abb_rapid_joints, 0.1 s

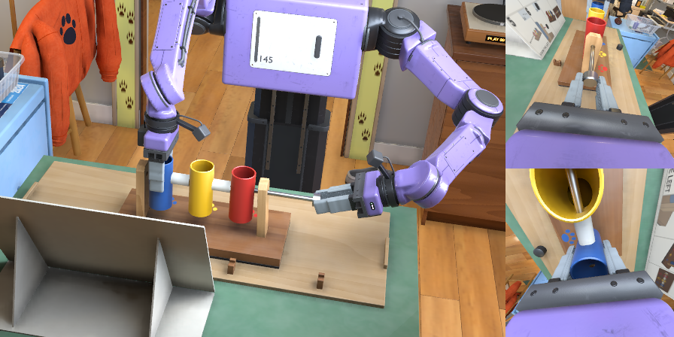R joints 141 -4 0 89 20 -60 109, 558 -223 128, 1 0 -100, 100 -5 1, 48. L joints 63 46 113 77 116 78 -103, 572 114 132, -4 -93 -37, -100 4 0, 27. Torso joints 768. Base. Camera 1998 94 1066, -85 -7 -52, -13 99 7
T_ROB_R: MoveAbsJ [141.1,-4.0,0.2,89.2,19.7,-60.1,109.4], vmax, fine, tool0;
T_ROB_R: g_MoveTo 48.1;
T_ROB_L: MoveAbsJ [63.4,46.3,112.8,77.4,116.4,78.5,-103.4], vmax, fine, tool0;
T_ROB_L: g_MoveTo 27.0;
Set_torso [767.7];
Set_base [0.0,0.0,0.0];

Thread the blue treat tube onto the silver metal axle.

T_ROB_R: MoveAbsJ [140.7,-4.0,0.2,88.1,20.0,-61.7,110.0], vmax, fine, tool0;
T_ROB_R: g_MoveTo 39.5;
T_ROB_L: MoveAbsJ [63.5,46.1,112.7,77.4,116.3,78.2,-103.1], vmax, fine, tool0;
T_ROB_L: g_MoveTo 17.1;
Set_base [0.1,0.0,0.0];
